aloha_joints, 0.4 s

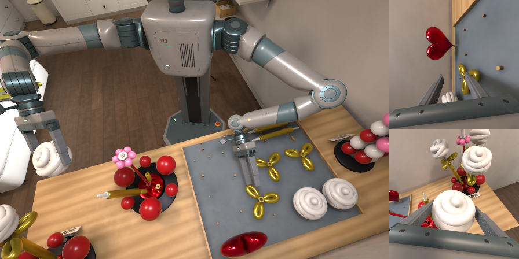R joints 105 65 -92 113 -102 60 -121, 687 -323 331, 64 24 -73, 2 -96 -29, 118. L joints 79 59 -120 133 -8 -94 37, 597 380 104, 87 33 -38, -28 -29 -91, 66. Torso joints 682. Base. Camera 832 218 882, -51 -13 -85, -16 99 -6
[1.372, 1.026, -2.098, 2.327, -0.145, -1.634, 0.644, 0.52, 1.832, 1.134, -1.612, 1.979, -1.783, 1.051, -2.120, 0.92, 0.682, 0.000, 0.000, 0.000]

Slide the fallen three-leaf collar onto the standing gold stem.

[1.507, 1.036, -2.141, 2.313, 0.068, -1.513, 0.322, 0.52, 1.832, 1.134, -1.612, 1.979, -1.782, 1.050, -2.120, 0.87, 0.682, 0.000, 0.000, 0.000]
